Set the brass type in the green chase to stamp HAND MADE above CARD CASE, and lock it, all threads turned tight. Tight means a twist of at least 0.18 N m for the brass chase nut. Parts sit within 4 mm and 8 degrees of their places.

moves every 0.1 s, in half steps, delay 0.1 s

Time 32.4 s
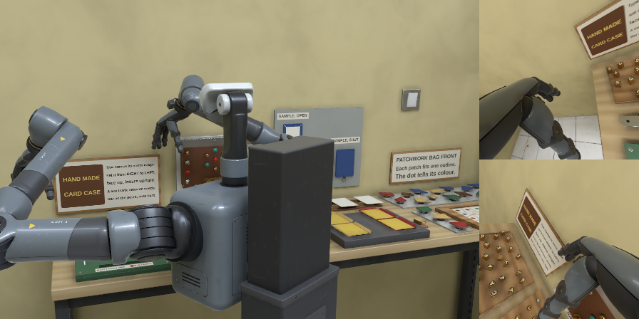C512 R440578660501600499424501565096t517487622i529606624m506607625r482607621e536578650 L366594577500600499575499434096t517513622i529394623m506393625r482393621e384591482

hold
R500496500 L500496500
R500488500e500488500 L500488500e500488500
R500478500e500476500 L500478500e500478500
R501468498e503466499 L500466500e501466498
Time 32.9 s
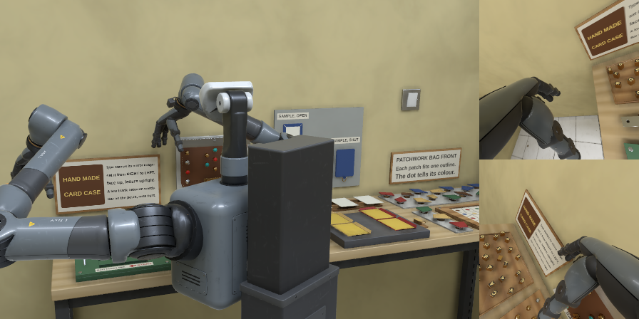C512 R440576660501600499424501565096t517487622i529606624m506607625r482607621e536576650 L366591577500600499575499434096t517513622i529394623m506393625r482393621e384589483

R501458498e498462499 L501458498e500460500
R500454500e494462501 L501454498e499462504
R500454500e497460501 L500456500e499460504
R500456500e500458500 L500458500e499458502
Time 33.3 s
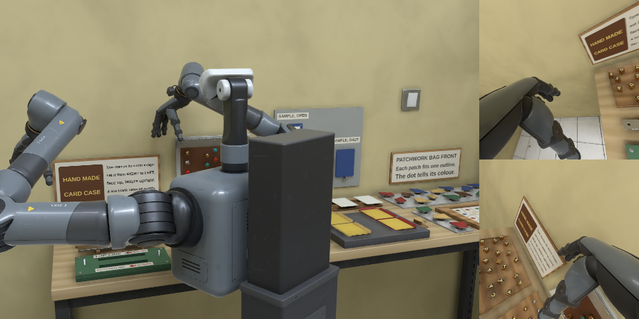C512 R440566660501600499424501565096t517487622i529606624m506607625r482607621e535567650 L366582577500600499575499434096t517513622i529394623m506393625r482393621e383580483

R500460500e500460500 L500460500e500460500
R501462498e500462500 L500460500e500460500
R501464498e500464500 L500462500e500462500
R500464500e500464500 L500464500e500464500
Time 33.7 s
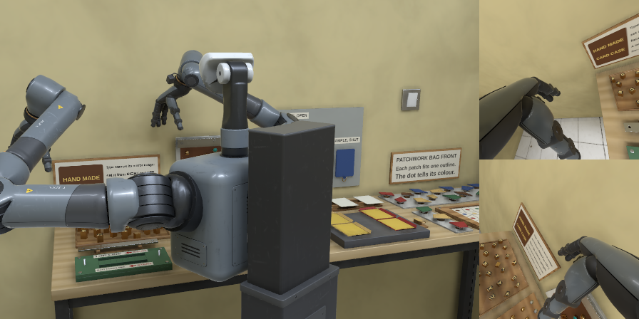C512 R441558660501600499424501565096t517487622i529606624m506607625r482607621e535559650 L366573577500600499575499434096t517513622i529394623m506393625r482393621e383572483

R500464500e500464500 L500464500e500464500
R500462500e500464500 L500464500e500464500
R500462500e500464500 L501464498e500464500
R500464500e500464500 L501464498e500464500
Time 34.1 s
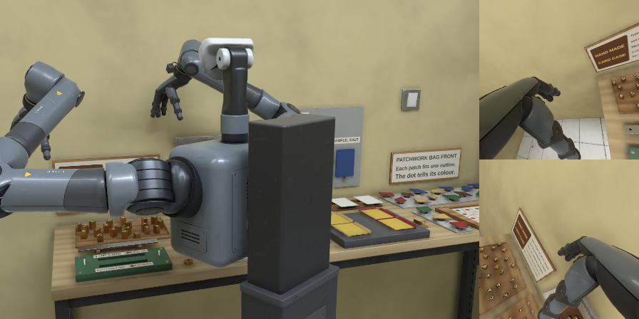C512 R441549660501600499424501565096t517487622i529606624m506607625r482607621e535551650 L366565577500600499575499434096t517513622i529394623m506393625r482393621e383564483

R500466500e500464500 L500466500e500464500
R500466500e502464501 L500466500e500464500
R500460500e502458501 L500460500e500460500
R501456498e500456500 L502456501e500456500
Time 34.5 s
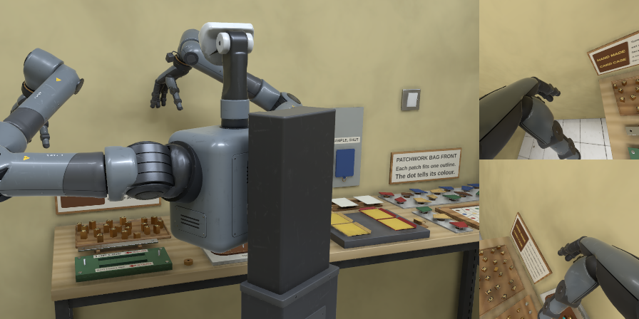C512 R440542660501600499424501565096t517487622i529606624m506607625r482607621e535543650 L366557577501600499575499434096t517513622i529394623m506393625r482393621e383556483

R501454498e500456500 L500454500e500454500
R500456500e500456500 L501456498e501456498
R500458500e500456500 L501458498e501458498
R500462500e503458499 L500462500e501458498
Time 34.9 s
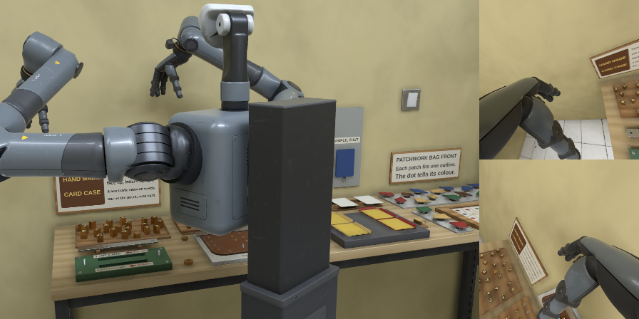C512 R440532660501600499424501565096t517487622i529606624m506607625r482607621e535533650 L366548577500600499575499434096t517513622i529394623m506393625r482393621e383546483

R500472500e506464499 L500470500e501464496
R500482500e504476501 L500482500e499478497
hold
hold
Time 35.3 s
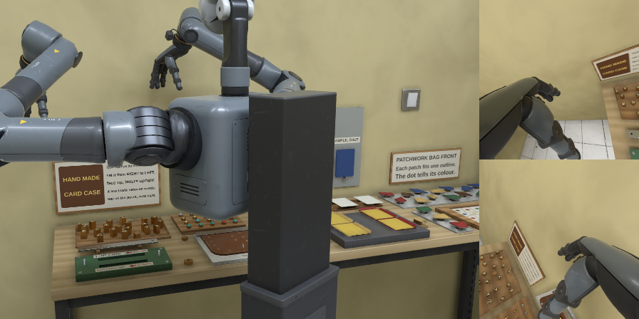C512 R441528659501600499424501565096t517487622i529606624m506607625r482607621e536528650 L366543577500600499575499434096t517513622i529394623m506393625r482393621e384541482

hold
hold
hold
B499500498
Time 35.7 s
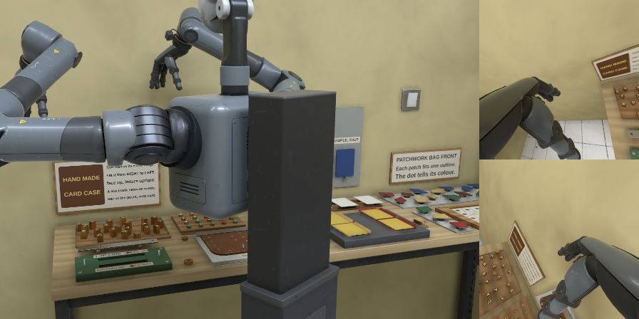C512 R440528660501600499424501565096t517487622i529606624m506607625r482607621e536528650 L366544577500600499575499434096t517513622i529394623m506393625r482393621e384541482

B494500487
B485500470
R507498500 L506496502 B477501452
R516494498 B475501446
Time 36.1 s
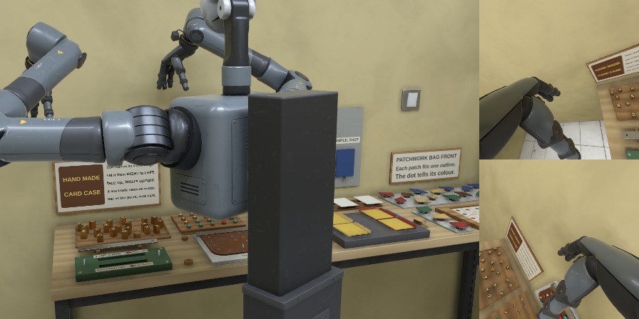C512 R453529661501600499429502571096t517487622i529606623m506607625r482607621e549528644 L373544584501600499570499429096t517513622i529394623m506393625r482393621e385541488

B477501452
B484501469
hold
R480504501 L482508498
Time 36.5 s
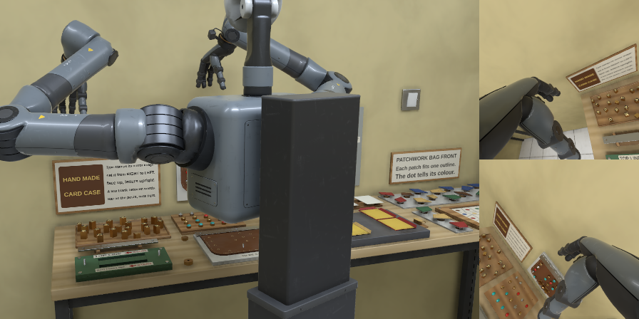C512 R477527660500600499437500578096t517487622i529606623m506607625r482607621e568528634 L389543593500600499562500422096t517513622i529394623m506393625r482393621e387541497

hold
hold
hold
hold
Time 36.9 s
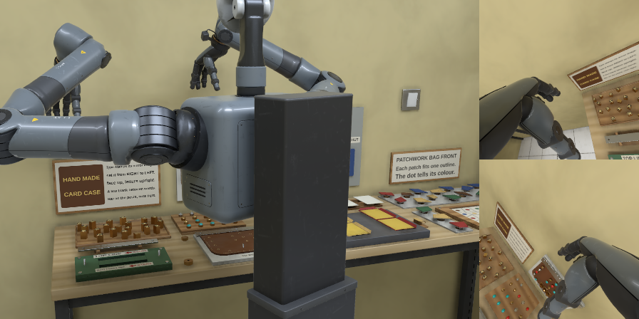C512 R473528660501600499437501577096t517487622i529606623m506607625r482607621e565528635 L385544591501600499563499423096t517513622i529394623m506393625r482393621e387541495

hold
hold
hold
L499500502
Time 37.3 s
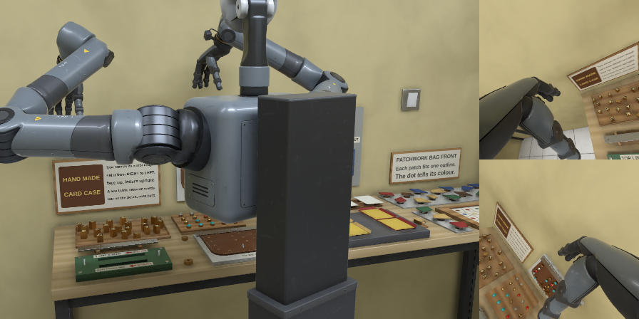C512 R473528660501600499437501577096t517487622i529606623m506607625r482607621e566528635 L385544592500600499563499422096t517513622i529394623m506393625r482393621e387541495

L503498499
Lm500510501r500504501
Lm500534493r502523500
Li500501500m500554472r505557482
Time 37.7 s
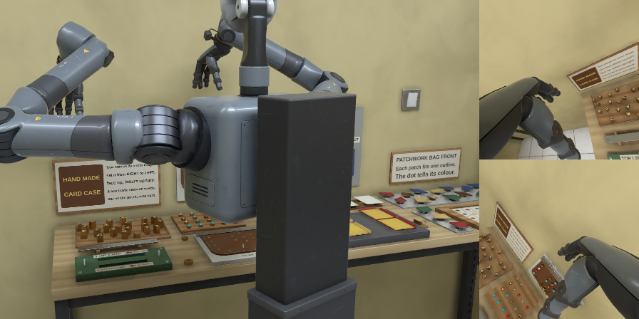C512 R474528660501600499437501577096t517487622i529606623m506607625r482607621e566528635 L386543592500600499563499422095t517513622i529394623m506408624r483402622e387541495

Lm500548458r504559456
Lm500526464r502537451
Lm500508481
Lm500502493
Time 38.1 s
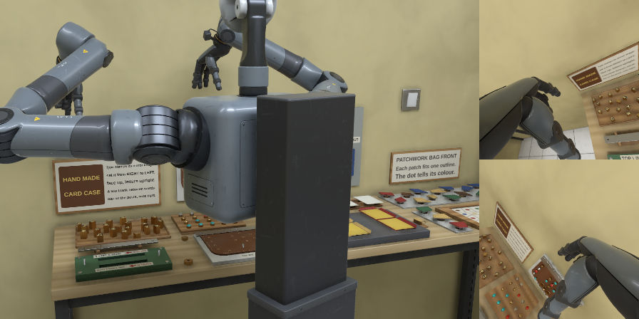C512 R473528660501600499437501577096t517487622i529606623m506607625r482607621e566528635 L386544592500600499563499422071t517513622i529395624m506456581r487460573e387541495

Lm500500495r500500495
Lm500500496r500499496
Rm500491501r500497501
Rm500466493r502477499
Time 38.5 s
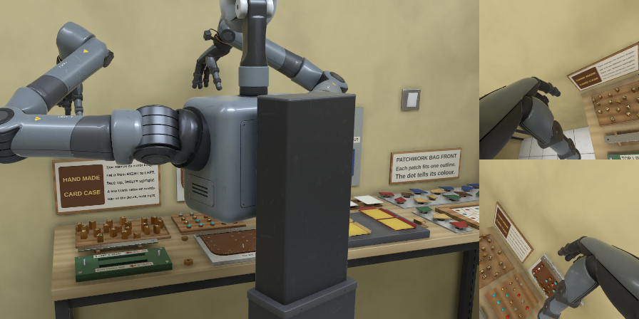C512 R473528660501600499437501577096t517487622i529606623m506605625r482606621e566528635 L386544592500600499563499422071t517513622i529395624m506456575r487460567e387541495

Ri500499500m500445472r505443481
Rm500452458r504441456
Rm500474463r502464451
Rm500492481
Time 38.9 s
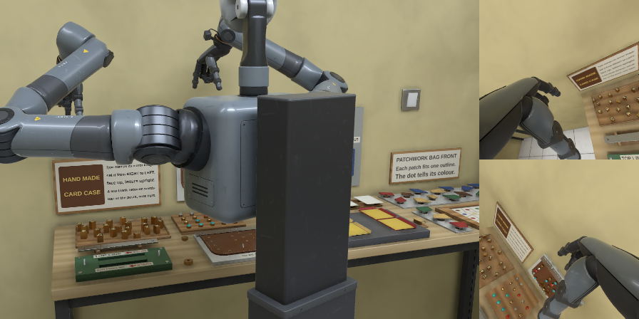C512 R473528660501600499437501577072t517487622i529605624m506546585r487541581e566528635 L386544592500600499563499422071t517513622i529395624m506456575r487460567e387541495

Rm500497492r500499489
Rm500500495r500500495
R498502499t500504501i499491501
R493508496500498500500t500509502i499486502
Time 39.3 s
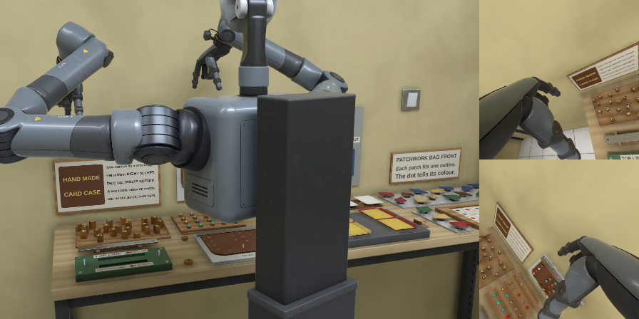C512 R473528660501600499437501577069t517488622i529602624m506544576r487540568e566528635 L386544592500600499563499422071t517513622i529395624m506456575r487460567e387541495

R484518492500496500500t500510501i499485501r500500499
R469534485500494500500t500512500i499487500
R455550478500490500500t500512500i499489500
R442564472500486500500t500512500i499489500
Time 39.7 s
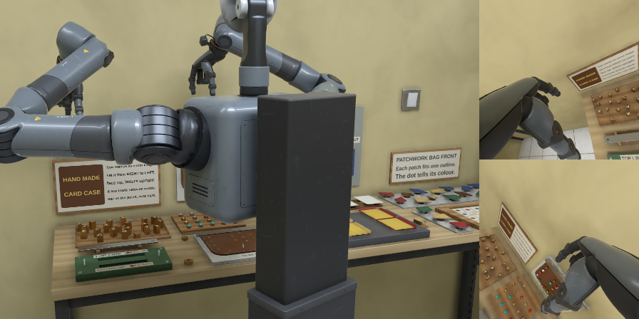C512 R467535657501600499433501574045t517503623i527584625m506544575r487540567e563531636 L386544592500600499563499422071t517513622i529395624m506456575r487460567e387541495

R434572469500484500500t500513500i499488500
R431576467502480501500t500512500i499488500
R431576467502478501500t500510500i500494500
R431578467499476502500t500508500i500495500
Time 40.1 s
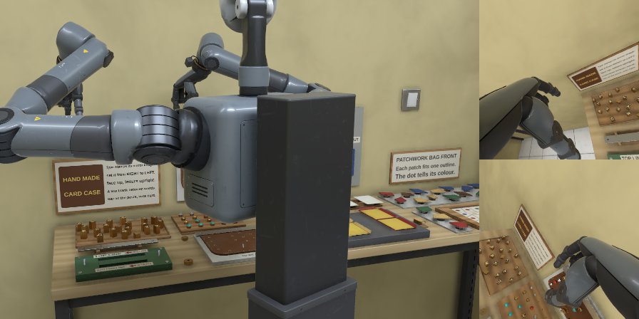C512 R453551650501600500423501564023t517517624i526570625m506544575r487540567e555539638 L386544592500600499563499422071t517513622i529395624m506456575r487460567e387541495

R431578467499474502500t500508500i500497500
R431578467502474501500t500503499i499492498m500500499r500500499
R432576465502474501500t500499500i500499500r500500499
R432576465499472502500t500502500r500500501e456532498
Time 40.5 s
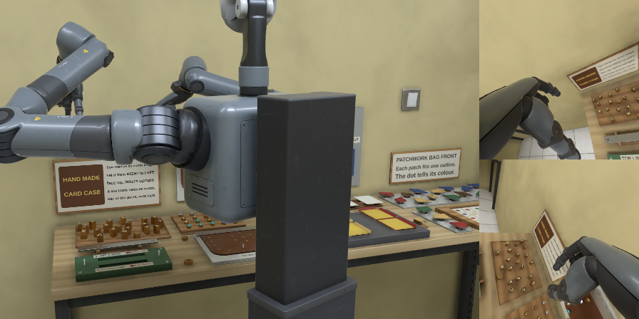C512 R438568643501600500412501548015t517523623i525564624m506544575r487540566e545547639 L386544592500600499563499422071t517513622i529395624m506456575r487460567e387541495

R431576467499472502500t500509498i499493498m500500499r500500499
R431576467501472503500t499500500i500501500r500500499
R431578467501472503500t500500501m500500501r500500501
R431578467502472501500t500498501r500500501
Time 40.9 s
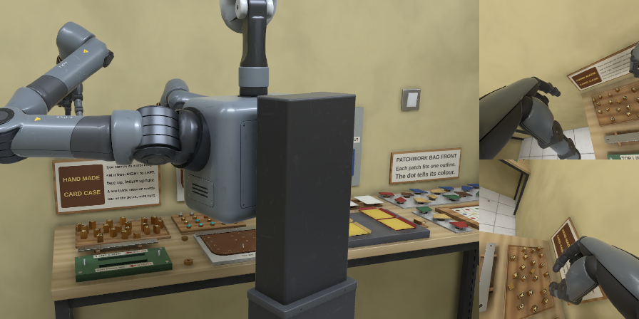C512 R423585636500600500404500528013t516525623i525565625m506544574r487540566e535555637 L386544592500600499563499422071t517513622i529395624m506456575r487460567e387541496

R431576467502474501500
R431576467501474503500
R431578467499476502500
R433578468499478502500
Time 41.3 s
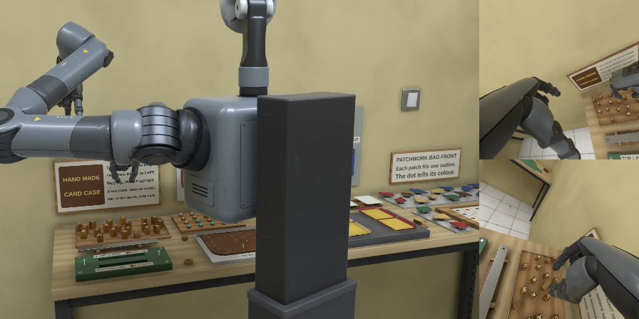C512 R408602628500600500400500509013t517526623i525567625m506544575r487540567e522561632 L386544592500600499563499422071t517513622i529395624m506456575r487460567e387541496

R434578469501478503500
R442584472502480501500
R450586477502484501500e446520462
R467580485499488502500e463518469
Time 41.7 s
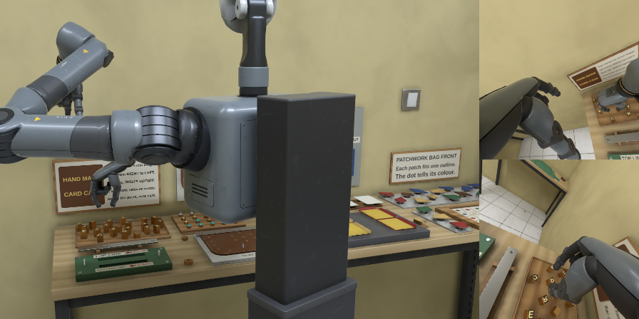C512 R395620622500600500400500494013t517526623i525567625m506544575r487540567e509567624 L386544592500600499563499422071t517513622i529395624m506456575r487460567e387541496

R483566494499492502500
R494546498
R499526502
R502512501
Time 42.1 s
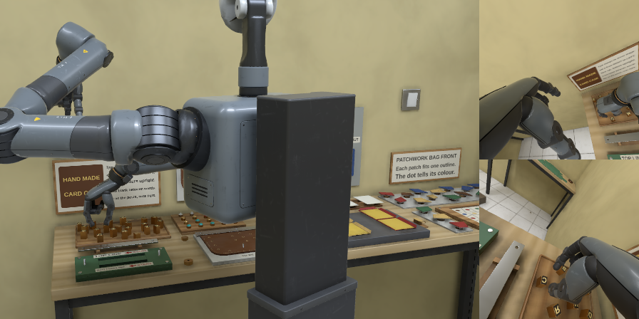C512 R392630621499600500400499490013t517526623i525567625m506544575r487540567e505570620 L386544592500600499563499422071t517513622i529395624m506456575r487460567e387541495

hold
hold
R499508497
R499516494
R500526493
